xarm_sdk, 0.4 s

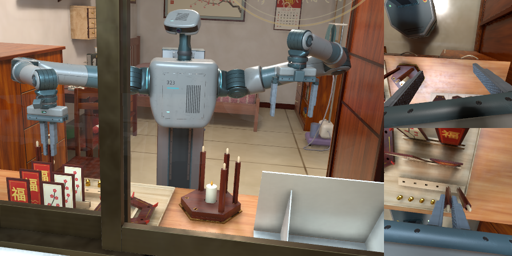R 475 -483 159, 0 0 -100, -20 -98 0, 17. L 463 377 322, 0 0 -100, 0 100 0, 128. Base. Camera 1818 -69 655, -96 6 -28, 5 100 4
right.set_servo_cartesian([475.4, -482.7, 158.8, 179.9, 0.2, -11.6])
right.set_gripper_position(112)
left.set_servo_cartesian([462.8, 376.9, 322.3, 179.9, -0.2, -180.0])
left.set_gripper_position(850)
base.move(0.0, 0.0, 0.0)

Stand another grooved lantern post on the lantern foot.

right.set_servo_cartesian([492.0, -434.4, 205.9, 180.1, 0.1, -8.4])
right.set_gripper_position(0)
left.set_servo_cartesian([462.6, 377.1, 322.4, 180.0, -0.1, -180.0])
base.move(-0.2, 0.0, 0.0)
